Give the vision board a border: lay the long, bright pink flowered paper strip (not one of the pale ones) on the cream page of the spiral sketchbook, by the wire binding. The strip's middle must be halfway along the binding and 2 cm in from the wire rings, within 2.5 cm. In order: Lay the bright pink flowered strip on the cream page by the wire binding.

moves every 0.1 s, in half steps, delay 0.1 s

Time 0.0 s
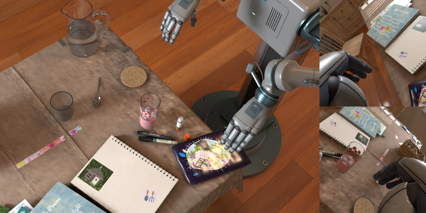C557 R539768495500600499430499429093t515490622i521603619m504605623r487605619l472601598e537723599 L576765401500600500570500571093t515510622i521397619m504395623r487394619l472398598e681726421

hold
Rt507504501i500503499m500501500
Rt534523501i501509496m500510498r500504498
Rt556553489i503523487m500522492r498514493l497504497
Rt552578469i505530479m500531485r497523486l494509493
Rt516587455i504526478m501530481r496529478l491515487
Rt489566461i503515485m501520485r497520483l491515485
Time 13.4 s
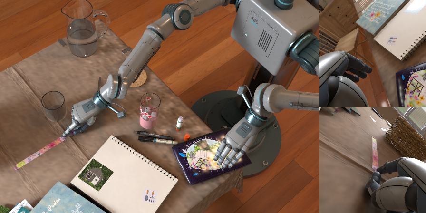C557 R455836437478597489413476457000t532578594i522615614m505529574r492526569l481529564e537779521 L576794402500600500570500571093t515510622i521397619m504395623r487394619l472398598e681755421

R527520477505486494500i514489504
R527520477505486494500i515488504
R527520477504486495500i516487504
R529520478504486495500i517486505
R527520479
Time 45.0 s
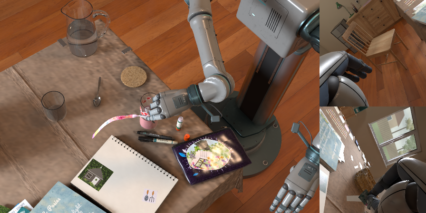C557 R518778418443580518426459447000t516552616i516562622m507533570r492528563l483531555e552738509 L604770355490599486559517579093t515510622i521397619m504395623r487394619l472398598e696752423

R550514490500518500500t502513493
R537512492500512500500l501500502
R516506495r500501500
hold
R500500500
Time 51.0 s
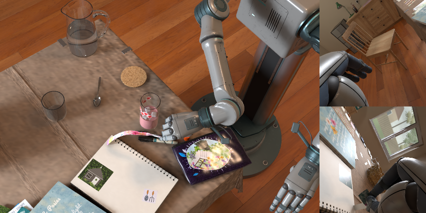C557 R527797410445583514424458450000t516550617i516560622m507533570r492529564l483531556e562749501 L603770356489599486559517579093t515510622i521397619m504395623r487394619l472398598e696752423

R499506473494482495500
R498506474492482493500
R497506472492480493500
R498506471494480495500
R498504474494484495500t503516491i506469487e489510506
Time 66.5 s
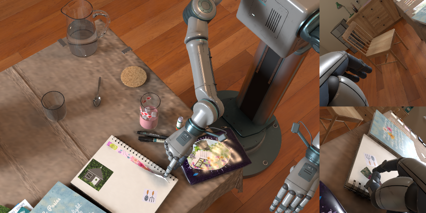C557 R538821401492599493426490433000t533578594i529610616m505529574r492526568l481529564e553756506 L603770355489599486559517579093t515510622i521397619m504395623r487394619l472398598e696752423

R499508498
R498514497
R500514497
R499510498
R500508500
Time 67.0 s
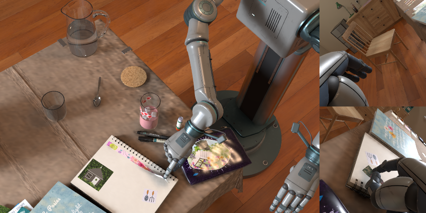C557 R537823400492599493426489433000t533578594i529610616m505529574r492526568l481529564e554757506 L603770355489599486559517579093t515510622i521397619m504395623r487394619l472398598e696752423

R499508498
R498508497
R495508494
R494510492
R495512494
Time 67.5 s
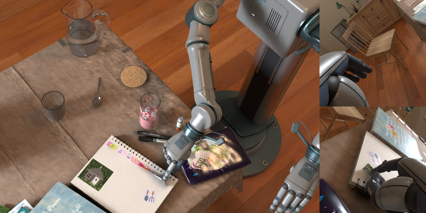C557 R537825399492599493426490433000t533578594i529610616m505529574r492526568l481529564e556759505 L603770355489599486559517579093t515510622i521397619m504395623r487394619l472398598e696752423

R496512495
R499510498
R500508500
R500510500
hold
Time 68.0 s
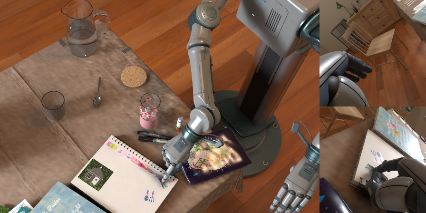C557 R536828399492599493426489433000t533578594i529610616m505529574r492526568l481529564e558761504 L603770355489599486559517579093t515510622i521397619m504395623r487394619l472398598e696752423

Ri499500500
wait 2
R495502504500502500500
R489502509500504500500i500499500
R484502512500506500500
R484502512500506500500
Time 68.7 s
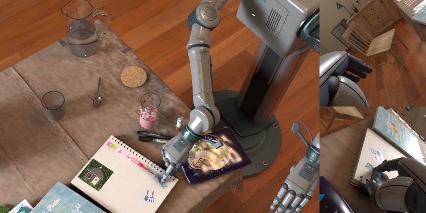C557 R535829399492599493425489434000t533578594i530611615m505529574r492526568l481529564e557761504 L604770355489599486559517579093t515510622i521397619m504395623r487394619l472398598e696752423

R484502512502506499500i498499501e489504509
R485502514502508499500
R487502513502508499500i497499501
R485502514500510500500i496499501
R488502517500510500500
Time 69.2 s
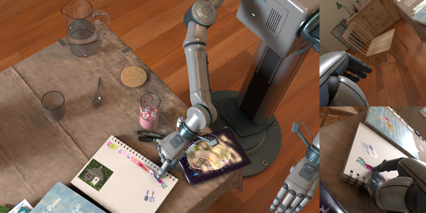C557 R531828403491599493421489439000t533578594i530611616m505529574r492526568l481529564e553761506 L604770356489599486559517579093t515510622i521397619m504395623r487394619l472398598e696752423

R489502519502510499500
R488502517502512499500
R486502518502512499500i498498500
R485502517502512499500i498500500
R482502516500512500500
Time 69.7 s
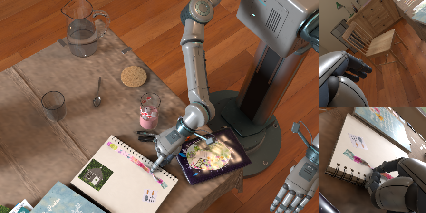C557 R529829407491599494416489446000t533578594i528611616m505529574r492526568l481529564e551759508 L604770355489599486559517579093t515510622i521397619m504395623r487394619l472398598e696752423

R478502517500514500500i498499500
R479500516502512499500i499499500
R486486511502510499500
R493472508e491488504
R500464503i501500500e491486504
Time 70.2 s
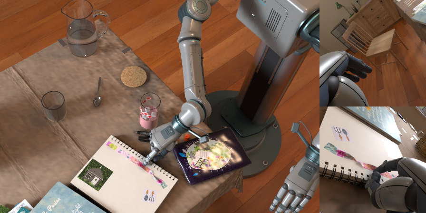C557 R524828411491599495411489455000t533578594i527610616m505529574r492526568l481529564e549758509 L603770355489599486559517579093t515510622i521397619m504395623r487394619l472398598e696752423

R501464502e491484504
R501478502
Ri501500500
R500500500
hold
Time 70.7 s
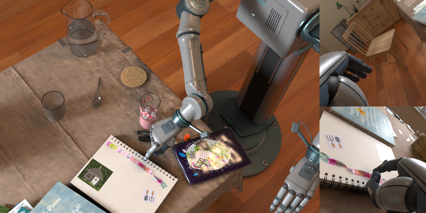C557 R524821412491599495411489456000t533578594i529610616m505529574r492526568l481529564e547755511 L603770355489599486559517579093t515510622i521397619m504395623r487394619l472398598e696752423

R500496500
R503474498
R509450496
R514430495
R516420495e501466502
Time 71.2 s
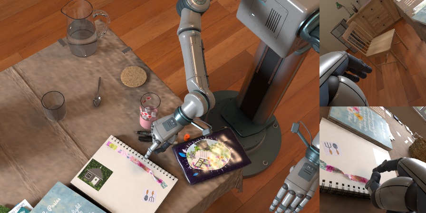C557 R525814411491599495411489456000t533578594i529610616m505529574r492526568l481529564e547752511 L603770355489599486559517579093t515510622i521397619m504395623r487394619l472398598e696752423

R523412500e500462503
R529412505e499458508
R534410509e502452509
R537416512e503456508
R531430511e503464508
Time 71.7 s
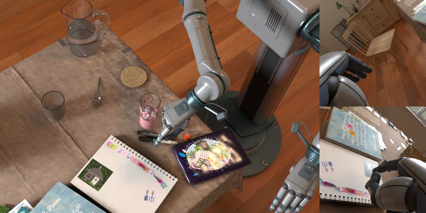C557 R533790412490599495411489456000t533578594i529610616m505529574r492526568l481529564e547740513 L603770355489599486559517579093t515510622i521397619m504395623r487394619l472398598e696752423

R522452509
R511474504
hold
hold
hold
